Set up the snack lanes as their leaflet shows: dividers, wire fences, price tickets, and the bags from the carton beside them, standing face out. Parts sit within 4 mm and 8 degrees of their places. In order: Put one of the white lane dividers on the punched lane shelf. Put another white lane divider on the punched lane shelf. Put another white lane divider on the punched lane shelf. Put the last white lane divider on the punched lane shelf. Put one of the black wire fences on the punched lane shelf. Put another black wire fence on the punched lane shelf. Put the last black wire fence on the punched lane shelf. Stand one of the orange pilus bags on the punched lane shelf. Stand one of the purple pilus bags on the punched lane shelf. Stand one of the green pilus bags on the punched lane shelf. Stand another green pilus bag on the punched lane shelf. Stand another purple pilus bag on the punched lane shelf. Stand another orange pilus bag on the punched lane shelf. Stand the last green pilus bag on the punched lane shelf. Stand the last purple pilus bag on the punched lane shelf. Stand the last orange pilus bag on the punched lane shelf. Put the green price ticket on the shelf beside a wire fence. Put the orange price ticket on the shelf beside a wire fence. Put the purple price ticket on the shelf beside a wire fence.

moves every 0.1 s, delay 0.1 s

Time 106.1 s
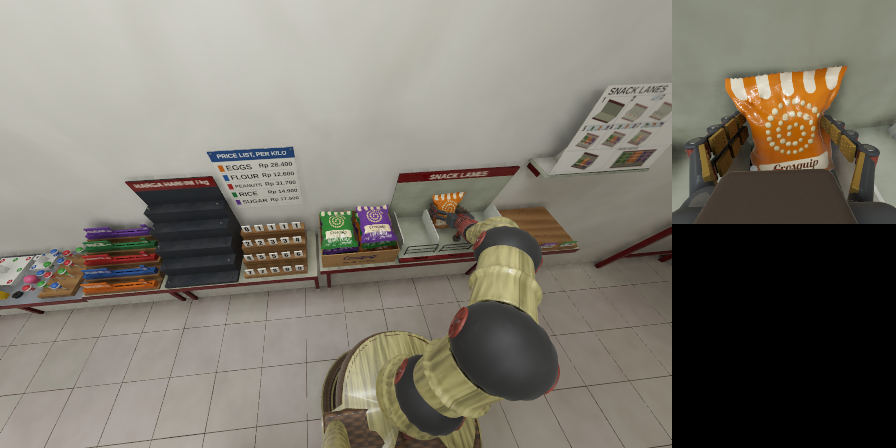C553 R632706430501547588600497500119e587600306 E494553

hold
hold
hold
hold
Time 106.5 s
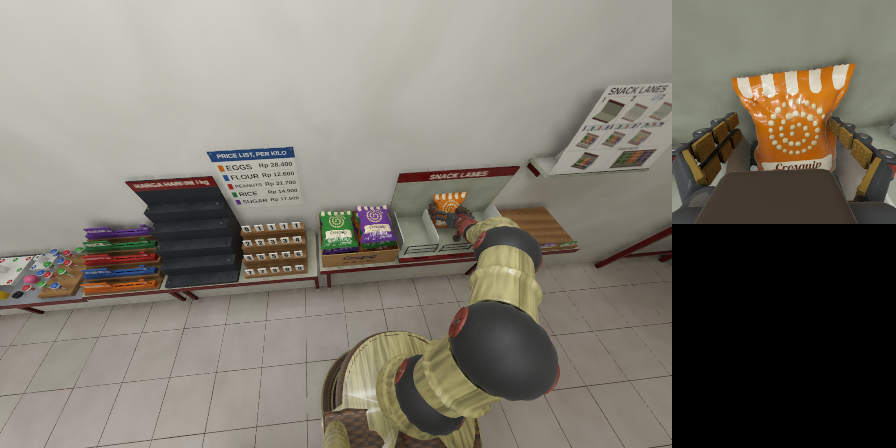C553 R632706430501547588600497500132e587600306 E494553

R499497498
R499496497
hold
R499497498
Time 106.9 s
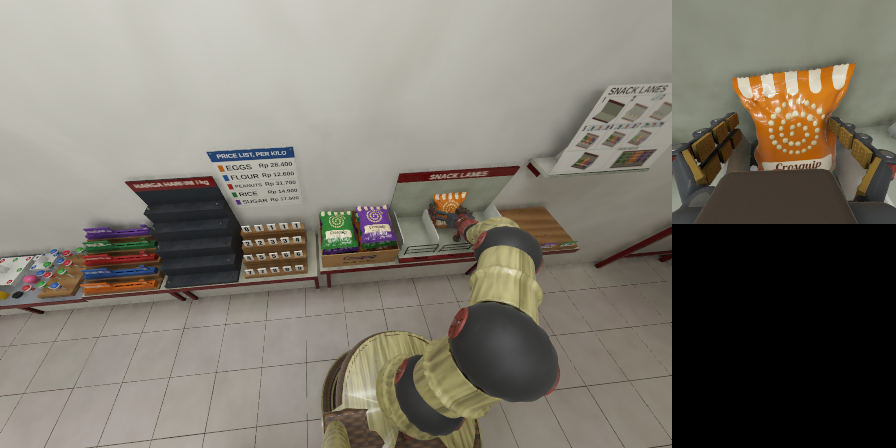C553 R632705429501547588600497500132e587600306 E494553

hold
hold
R501498486
R503496472
R502486464
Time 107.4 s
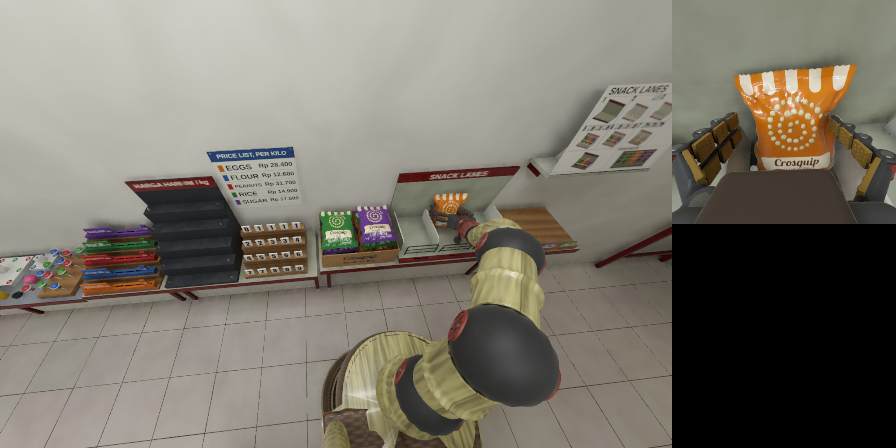C553 R632705425501547588600497500132e587599304 E494553

R499475464
R493466467498499500500
R487463470495499500500
R476467474489498501500
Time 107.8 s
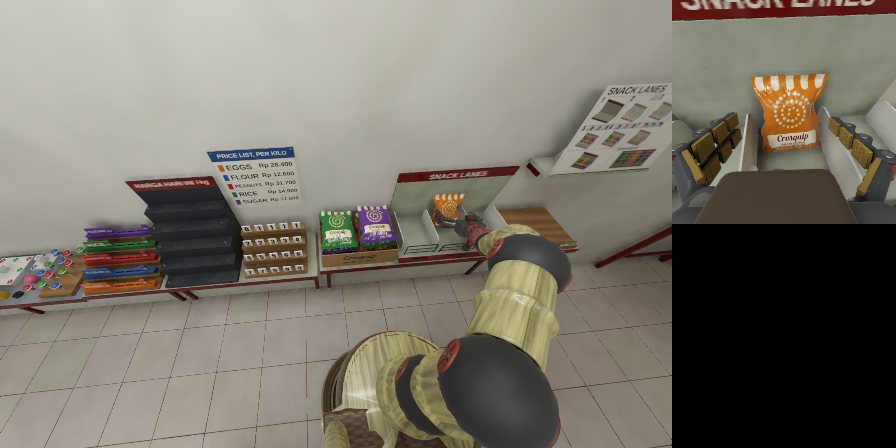C553 R631694411501548588600497500132e583589294 E494553

R465474477484497501500
R460477480482497501500
R459479480481497501500
R459479480481497502500
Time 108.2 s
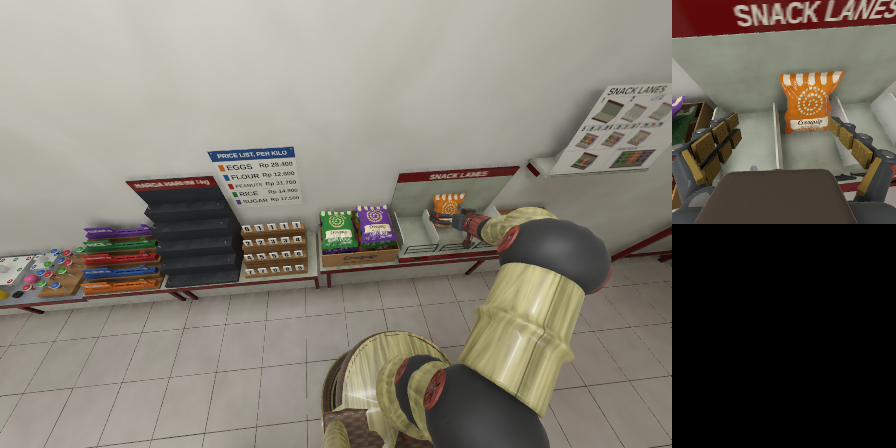C553 R617683401498566575600498504132e574569287 E494553

R459480480481497502500
R457482484481496501500
R453484487481496501500
R450487492482497501500
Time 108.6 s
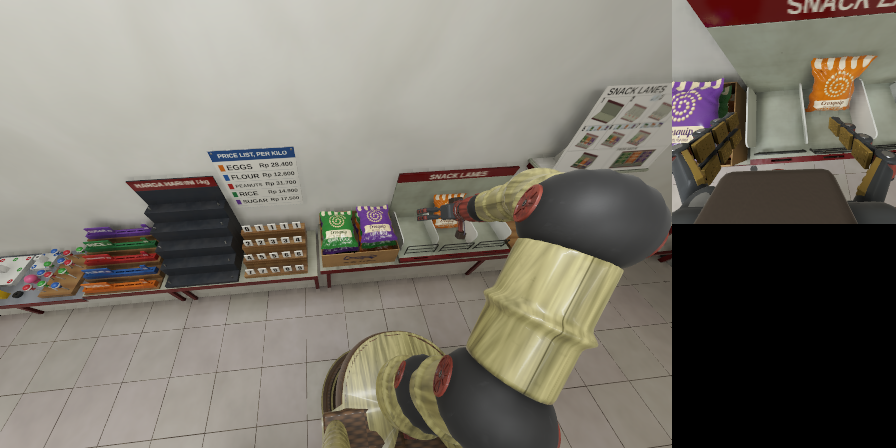C553 R599676394495584554600501508132e567549287 E494553

R448489497482498500500
R447493502482498499500
R448496507483499498500
R448499512485499498500
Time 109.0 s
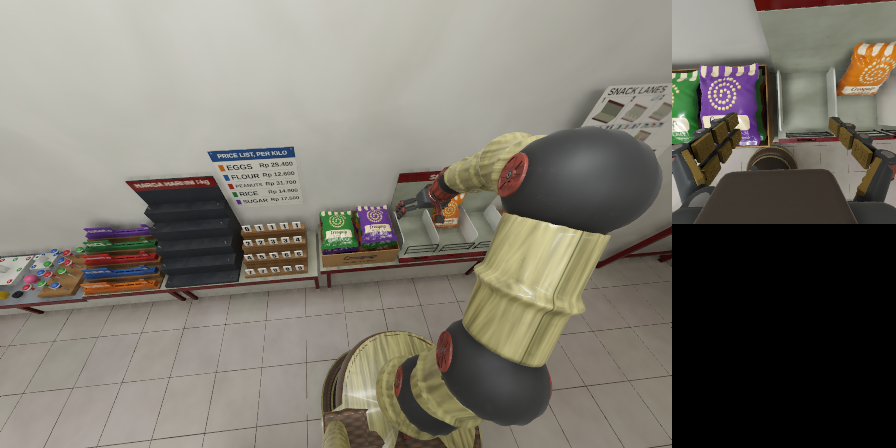C553 R577672393495595531599502510132e560540292 E494553

R449500515486499499500
R450501516486500499500
R451501516487500498500
R458501513490499499500
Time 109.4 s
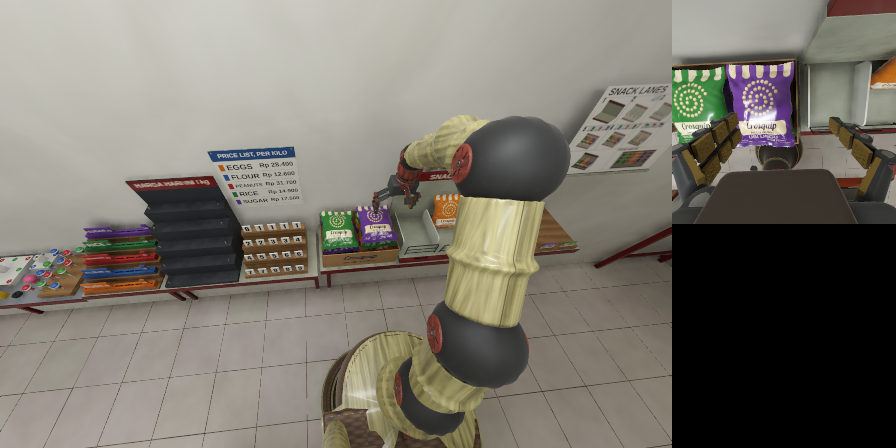C553 R556673400499600510600500510132e552544304 E494553

R469501509492499500500
R484499503496500500500
hold
hold
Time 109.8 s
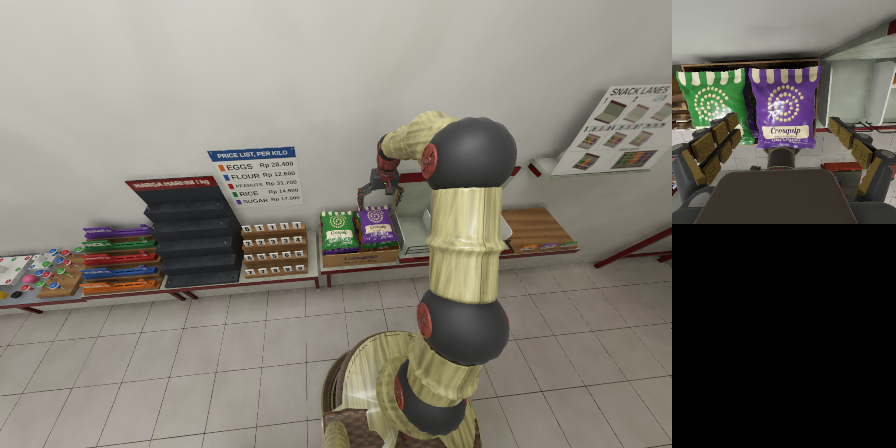C553 R545673402501600500599499510132e547549312 E494553

hold
hold
hold
R501500500
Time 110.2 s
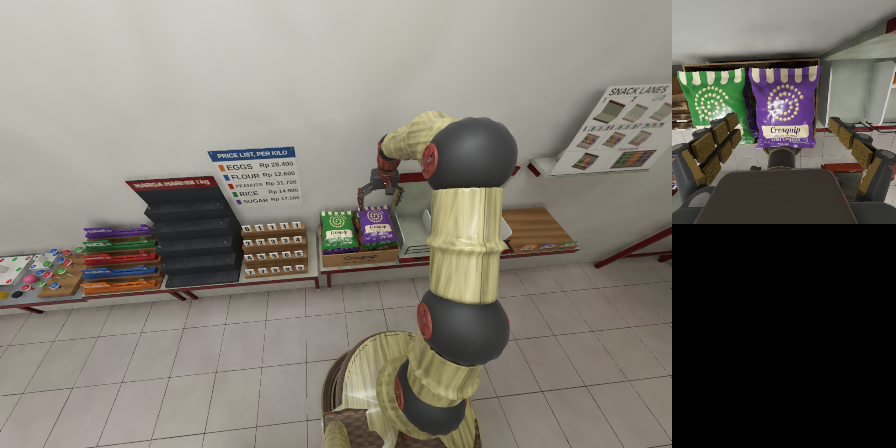C553 R545673403500600500599500510132e547549313 E494553

R502500500
hold
hold
R501500499499500500500
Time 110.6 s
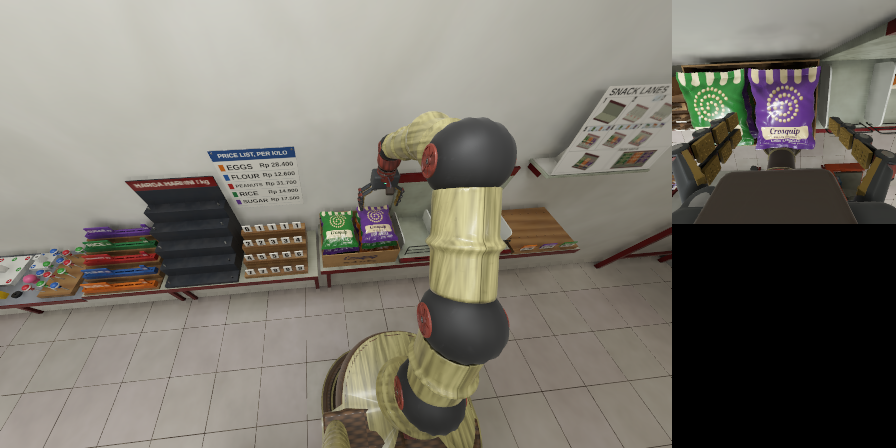C553 R545674403500600500599500510132e547549313 E494553

R501508500494500500500
R500517501489501499500
R500527502487501499500
R500531501489501499500
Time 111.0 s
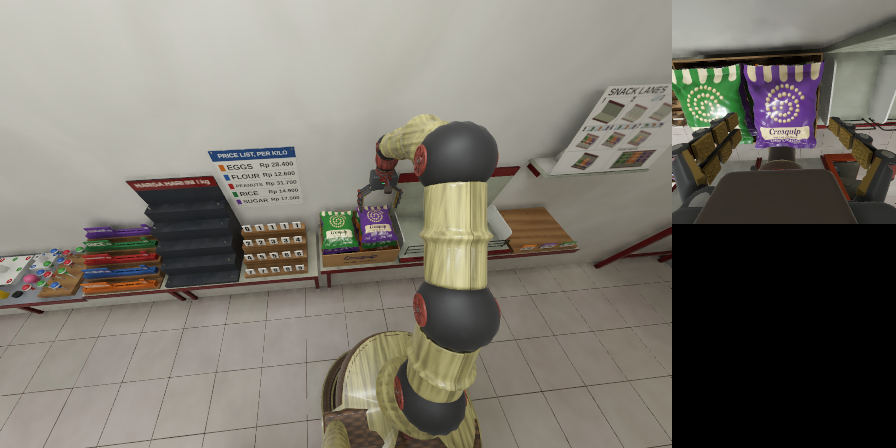C553 R545679404501599489600500509132e546554320 E494553

R500530499494500500500
R500527498498500500500
R501526497
R501526497
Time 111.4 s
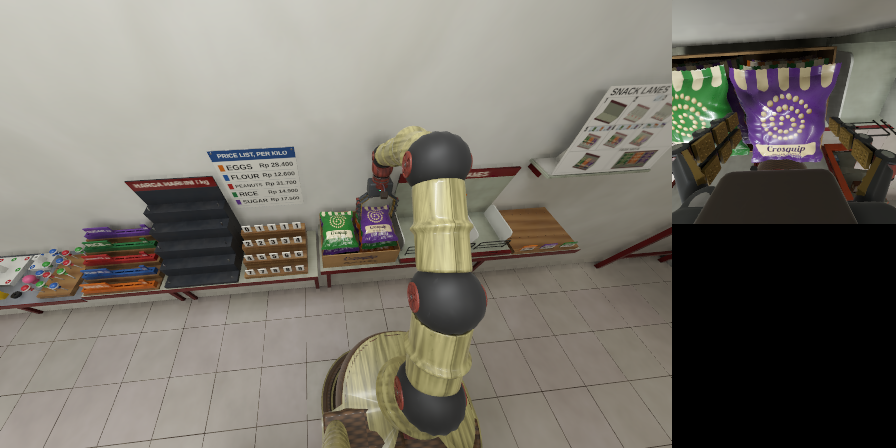C553 R545693404501598480600500509132e546564329 E494553

R501525499
R501522500501500500490
R500511500501500500487
R500500498501500500475
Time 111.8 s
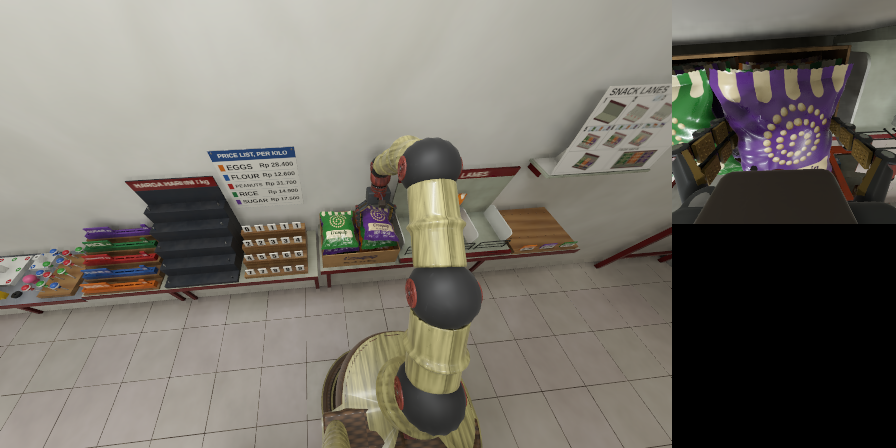C553 R545703404502598480600500509132e546569334 E494553

R500494498
R501494498500500501463
R501495499
R501496500500500500500
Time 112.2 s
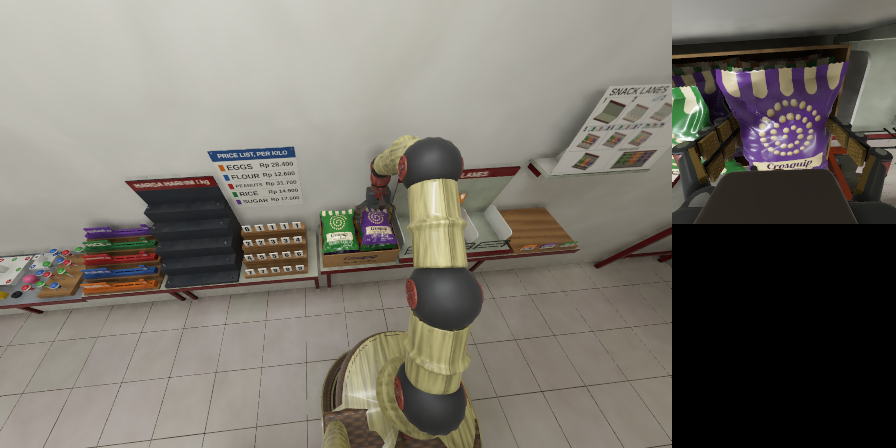C553 R545702404501598481600500509123e546569334 E494553

hold
hold
R500498498500500500490
R500499499500500500490
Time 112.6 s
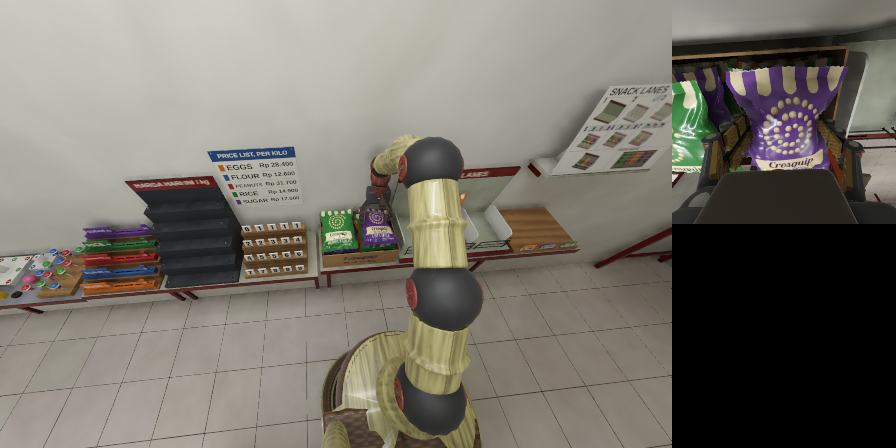C553 R545701404502598481600500509095e546569333 E494553

R501499499500500500490
R501499499500500500490
hold
hold
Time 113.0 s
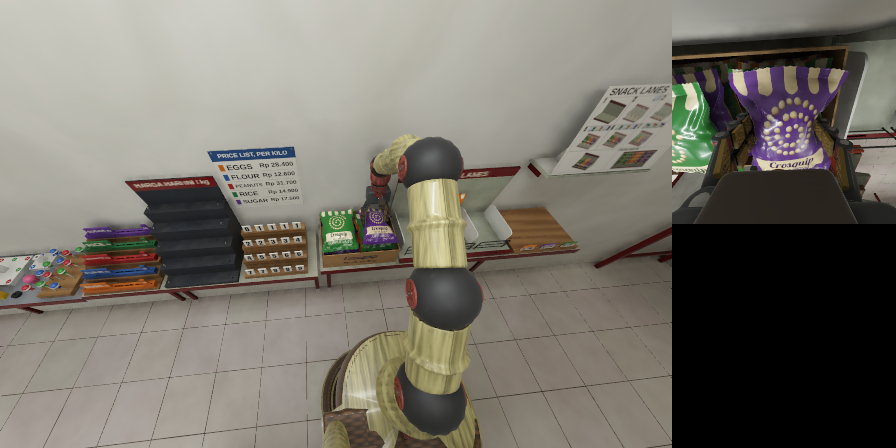C553 R545701404502598481600500509083e546569334 E494553

hold
hold
hold
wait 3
R500483499
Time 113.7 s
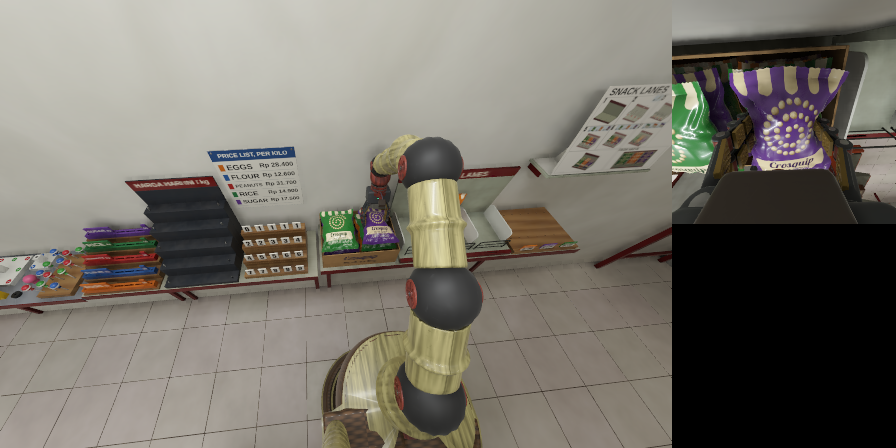C553 R545701404502598481600500509083e546569334 E494553

R500467499
R501454499
R504451497501500501500
R514453497503500501500
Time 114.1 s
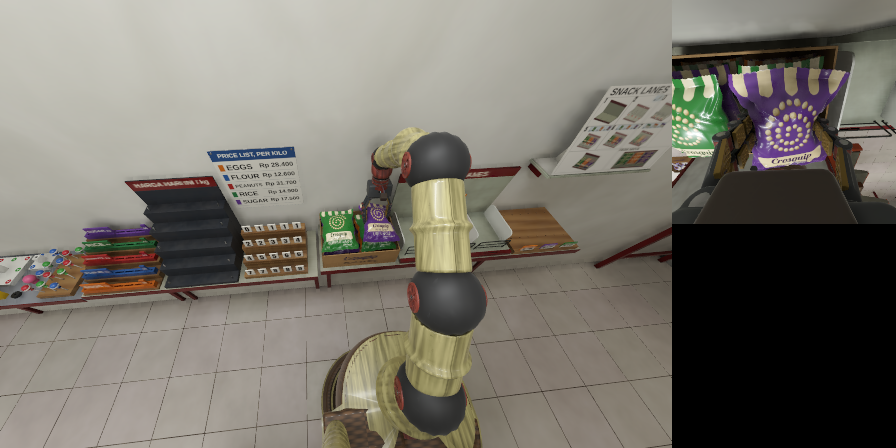C553 R545690403502598481600500509082e546563328 E494553

R527461495506500501500
R540474493510500501500
R550486491513500501500
R554493490513499501500
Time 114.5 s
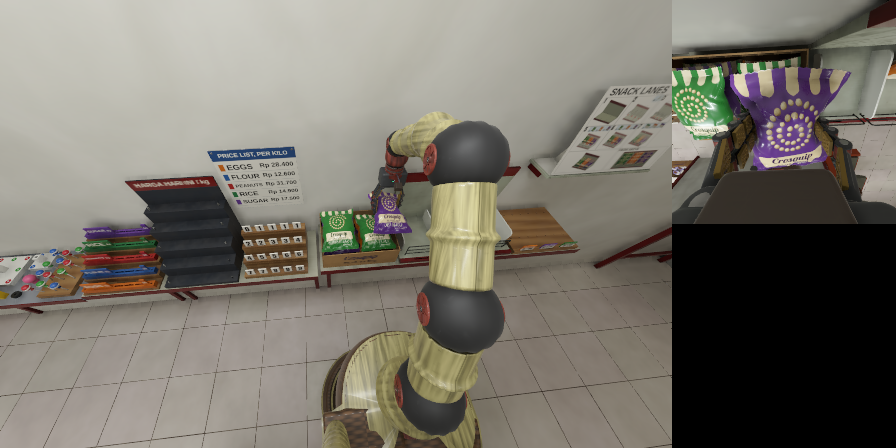C553 R555674402500600491600501509082e551552317 E494553

R554493491514499501500
R553494491514500501500
R552494490514500500500
R552494490514500500500
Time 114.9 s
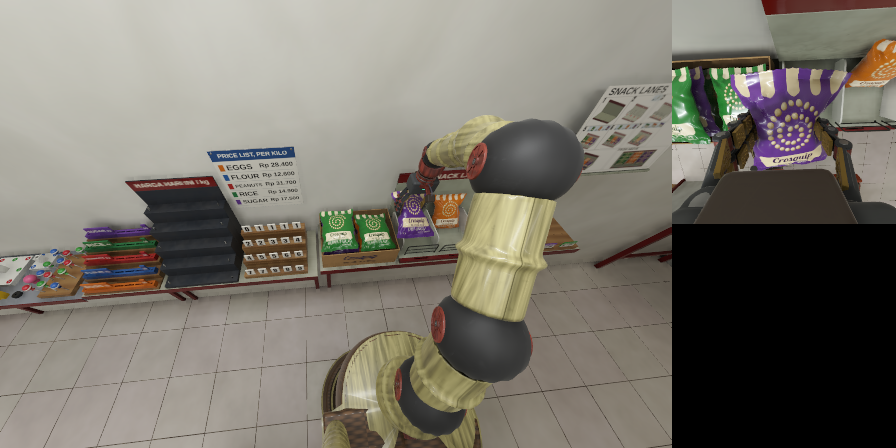C553 R578672399497599512600502510082e560545305 E494553

R553494491514500500500
R554495495514500500500
R553496499514500501500e523502494
R553497504515500501500e525506499
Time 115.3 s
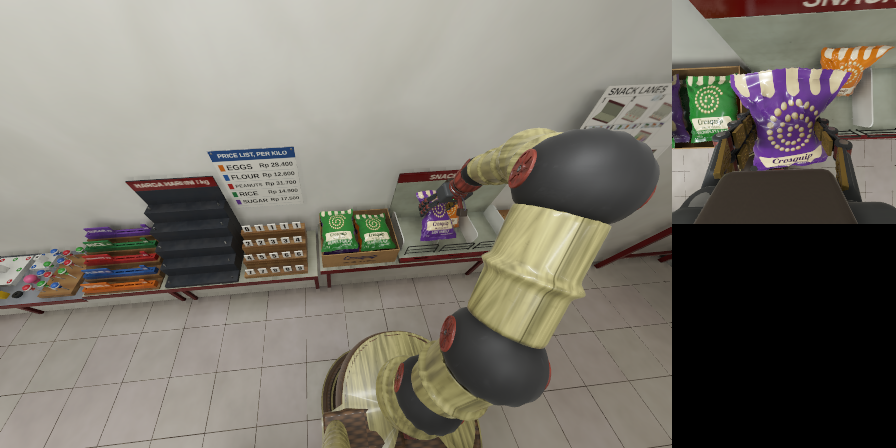C553 R601671396496594533599501510082e569543296 E494553

R552498508515500500500e528510502
R550499512515500500500
R549498517515500500500
R548499520515500501500
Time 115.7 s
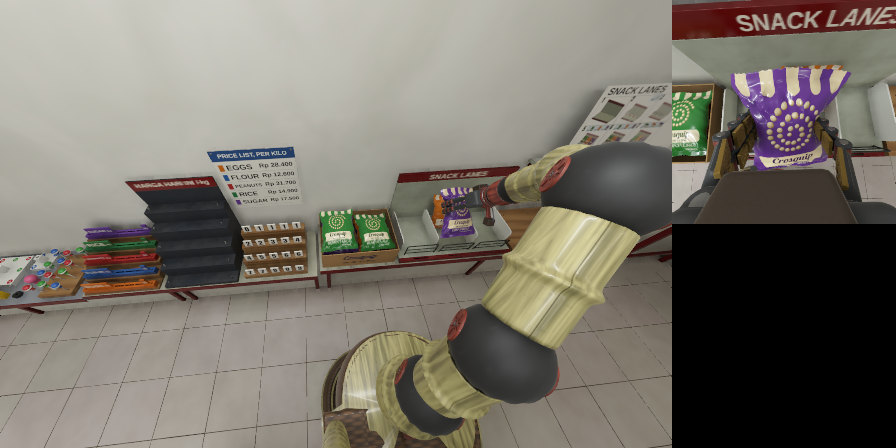C553 R624671400494585553599501511082e580547296 E494553

R547499522516500501500
R547500522516500501500
R547500522516501501500
R547499523516501501500
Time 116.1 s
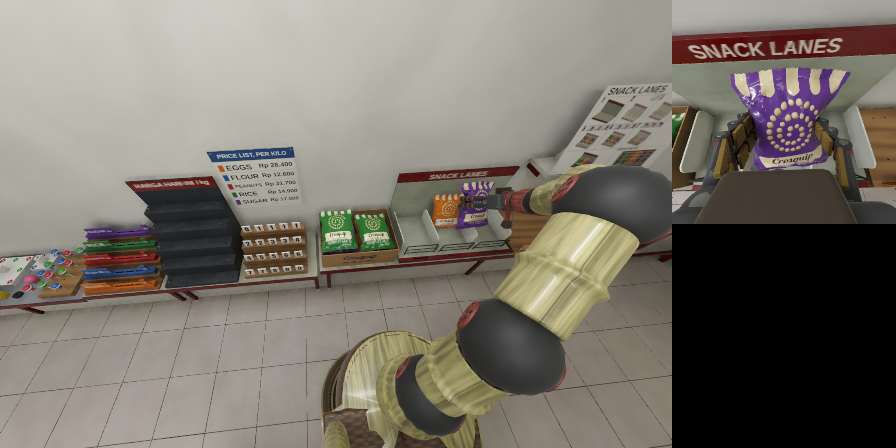C553 R643671408492573568599501511082e594559300 E494553

R545500523516500501500
R543502523516500501500
R539507523516500501500
R524513522514500500500
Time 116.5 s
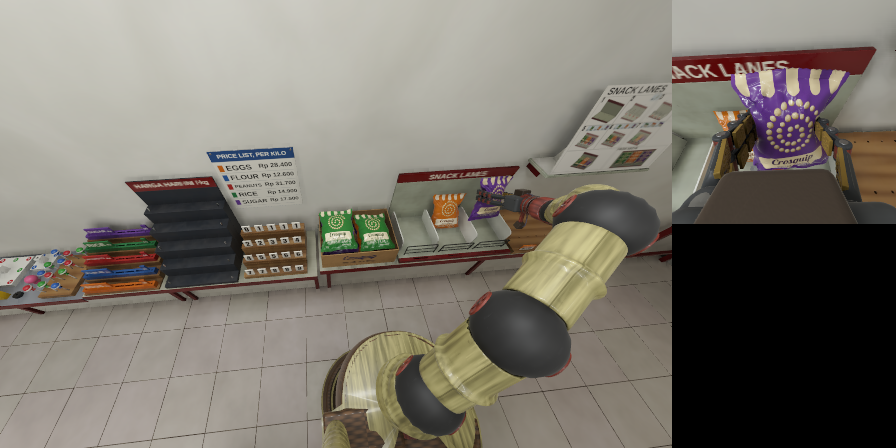C553 R666673420490554584599501511082e608575305 E494553

R509517518511501500500
R499510510507501500500
R496502503
hold
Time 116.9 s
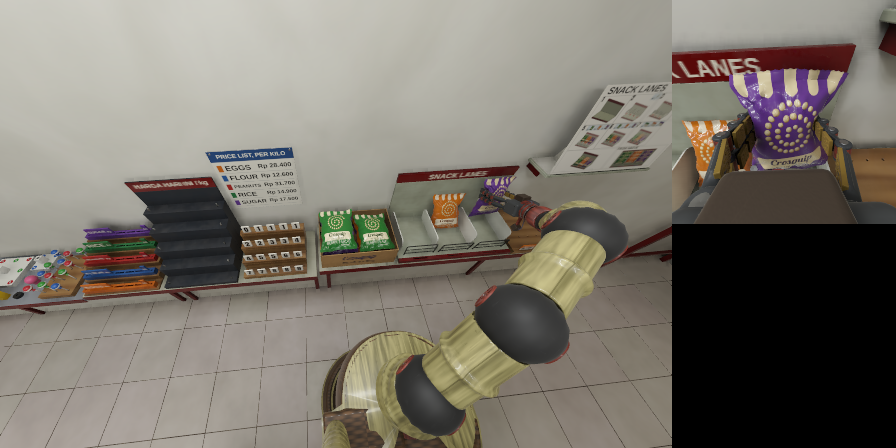C553 R673680427490540591599500511082e615589308 E494553

R497497499
hold
hold
R497498500
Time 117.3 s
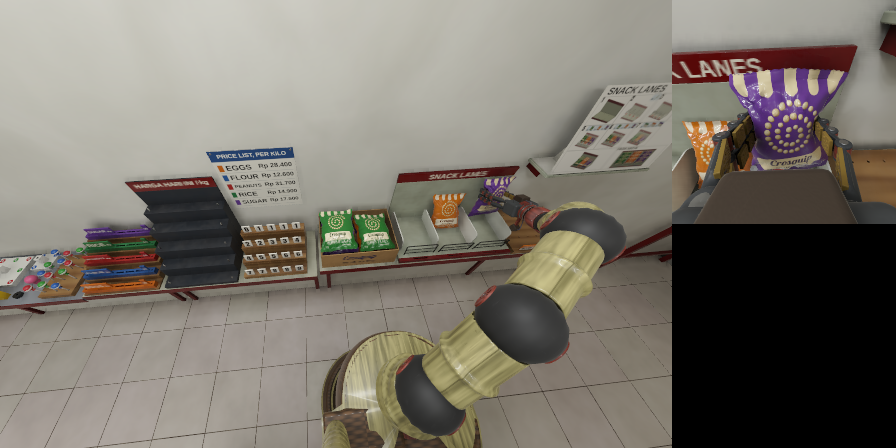C553 R673679427491540591599500510082e615589309 E494553

R496497499
hold
hold
hold
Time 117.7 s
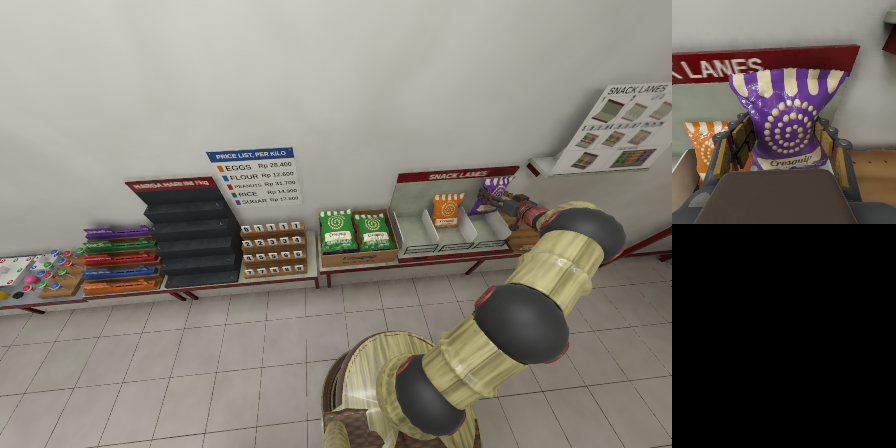C553 R673679427491540591599500510082e615589309 E494553

R499511500502501500500
R499525502503503500500
R498535502504504500500
R498533502504504500500
